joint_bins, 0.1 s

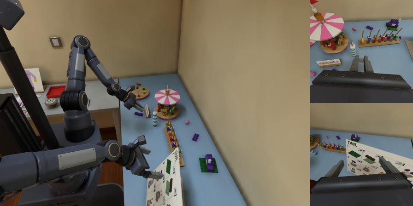R joints 102 19 109 138 94 -23 53, 413 -216 338, 68 18 -71, 25 -97 0, 110. L joints 78 36 49 135 2 -20 112, 419 310 190, 71 -15 -69, -21 -98 0, 14. Torso joints 576. Base. Camera 348 -665 987, 13 78 -61, 99 -17 -1

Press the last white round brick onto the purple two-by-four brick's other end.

128 128 128 128 128 128 128 255 104 133 121 126 144 116 126 1 128 128 128 128
